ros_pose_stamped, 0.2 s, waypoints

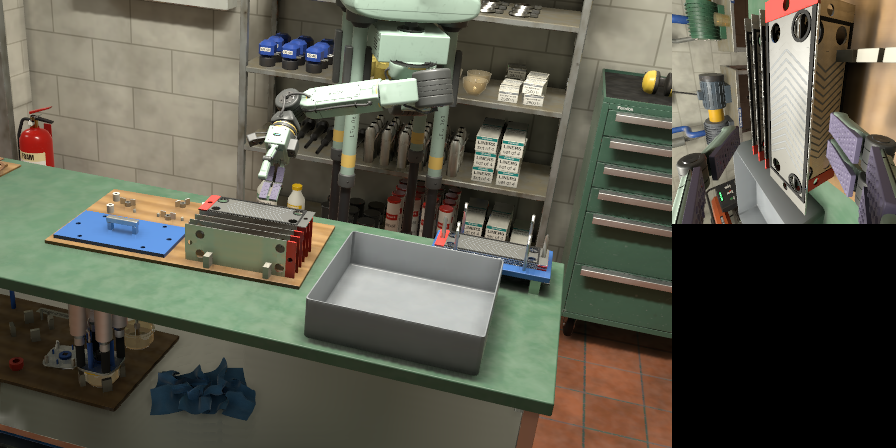R 638 -425 146, 77 -28 -57, -53 20 -82, 80. Base. Camera 2414 -536 870, -90 14 -42, 13 99 7
pose: {position: {x: 0.6384, y: -0.4252, z: 0.1461}, orientation: {x: -0.506, y: 0.727, z: -0.379, w: 0.268}}
gripper: {position: 0.0799}
base: {forward: 0.0000, left: 0.0000, turn_left: 0.000}

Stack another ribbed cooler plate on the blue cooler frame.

pose: {position: {x: 0.6736, y: -0.4379, z: 0.1556}, orientation: {x: -0.557, y: 0.803, z: -0.175, w: 0.122}}
gripper: {position: 0.1040}
base: {forward: 0.0000, left: -0.0001, turn_left: -0.001}
